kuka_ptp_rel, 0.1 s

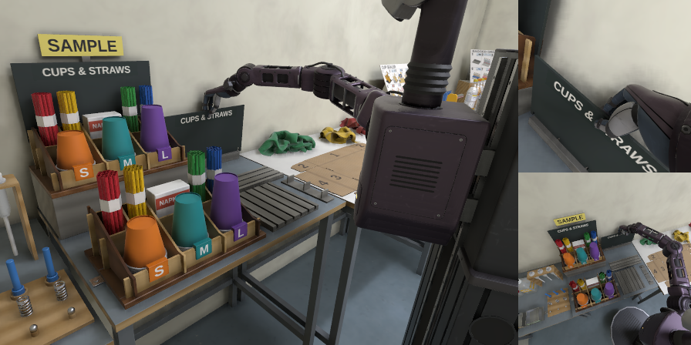R joints 107 56 -112 61 95 -37 23, 663 -409 181, 26 13 -96, 94 -24 23, 0, tips 14 33 104, 18 45 105, 5 43 105, -11 39 102, -23 40 92. Torso joints 569. Base. Camera 127 613 452, 29 -87 -39, -94 -33 5

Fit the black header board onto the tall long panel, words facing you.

PTP_REL {A1 3.08, A2 -0.17, A3 -1.79, A4 0.36, A5 1.09, A6 -1.45, A7 -0.03}
